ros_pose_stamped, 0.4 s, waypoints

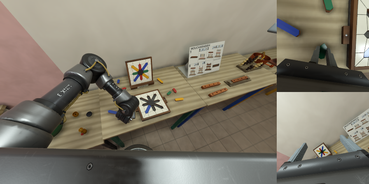R 421 -413 1367, 95 26 -16, 18 -90 -41, 110. L 388 84 824, 34 3 -94, 10 -100 0, 22. Base. Head 1 53. Camera 124 1 1487, 60 1 -80, 2 -100 0
right_pose: {position: {x: 0.4206, y: -0.4133, z: 1.3672}, orientation: {x: -0.759, y: 0.061, z: -0.610, w: 0.220}}
right_gripper: {position: 0.1100}
left_pose: {position: {x: 0.3883, y: 0.0842, z: 0.8239}, orientation: {x: -0.984, y: -0.048, z: -0.173, w: 0.008}}
left_gripper: {position: 0.0215}
base: {forward: 0.0000, left: 0.0000, turn_left: 0.000}
head: {pan: 0.017, tilt: 0.933}

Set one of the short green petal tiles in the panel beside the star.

left_pose: {position: {x: 0.3968, y: 0.0689, z: 0.8545}, orientation: {x: -0.984, y: 0.020, z: -0.177, w: -0.004}}
left_gripper: {position: 0.0126}
base: {forward: 0.0002, left: 0.0000, turn_left: 0.000}
